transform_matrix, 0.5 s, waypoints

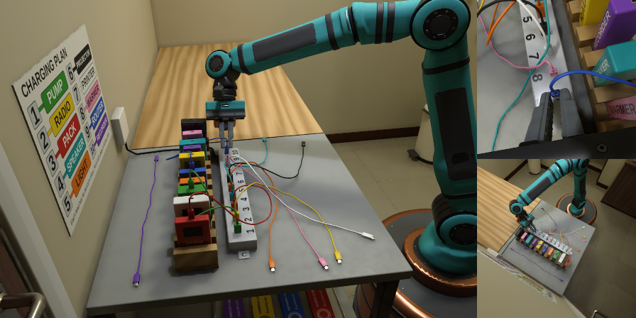R 738 -145 879, 5 58 -81, 100 -1 5, 11. Base. Camera 774 773 1399, -6 -85 -53, -99 10 -4
matrix: -0.020 0.999 0.048 0.738 0.815 -0.012 0.579 -0.145 0.579 0.051 -0.814 0.879; gripper: 0.011
base: 0.000 0.000 0.000

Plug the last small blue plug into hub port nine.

matrix: 0.002 0.999 0.032 0.726 0.800 -0.021 0.600 -0.144 0.600 0.025 -0.799 0.888; gripper: 0.000
